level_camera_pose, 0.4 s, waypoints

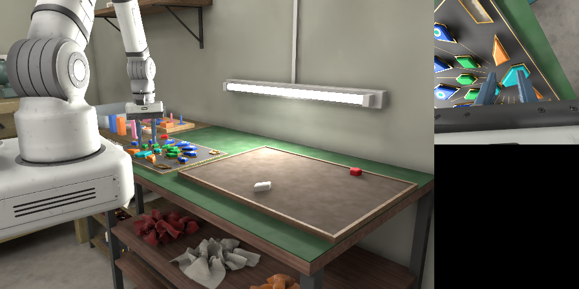R -232 287 1101, -1 100 1, -98 0 -18, 32. Base. Camera 355, -1 27 96, 100 3 0
R442572525499600501402500482032 B500500500

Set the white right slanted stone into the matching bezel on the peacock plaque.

R470572501500600500404500529032
